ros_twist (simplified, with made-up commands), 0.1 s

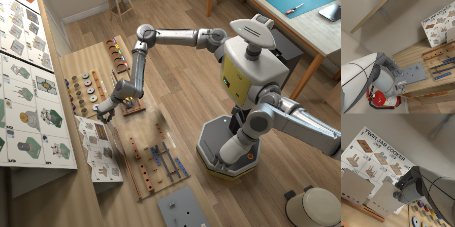R 804 -157 1056, 24 0 -97, 97 -2 24, 0, tips 18 47 133, 26 60 136, 6 60 136, -11 45 63. L 426 362 1254, 0 0 -100, -96 -27 0, 35, tips 14 -25 134, 26 -77 136, 7 -77 135, -11 -43 71. Base. Camera 659 554 2061, -15 -50 -85, -90 42 -8

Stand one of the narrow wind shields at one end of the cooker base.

right_twist: {linear: {x: -0.017, y: -0.115, z: 0.035}, angular: {x: -0.01, y: 0.01, z: 0.04}}
right_gripper: {position: 0.000}
right_thumb: {thumb_x: 0.000, thumb_y: 0.000, thumb_z: 0.000}
right_index: {index_x: 0.000, index_y: 0.000, index_z: 0.000}
right_middle: {middle_x: 0.000, middle_y: 0.000, middle_z: 0.000}
right_ring: {ring_x: 0.000, ring_y: 0.000, ring_z: 0.000}
left_twist: {linear: {x: 0.003, y: 0.004, z: -0.002}, angular: {x: 0.00, y: 0.00, z: 0.00}}
left_gripper: {position: 0.035}
left_thumb: {thumb_x: 0.000, thumb_y: 0.000, thumb_z: 0.000}
left_index: {index_x: 0.000, index_y: 0.000, index_z: 0.000}
left_middle: {middle_x: 0.000, middle_y: 0.000, middle_z: 0.000}
left_ring: {ring_x: 0.000, ring_y: 0.000, ring_z: 0.000}
cmd_vel: {linear: {x: 0.000, y: 0.000}, angular: {z: 0.00}}
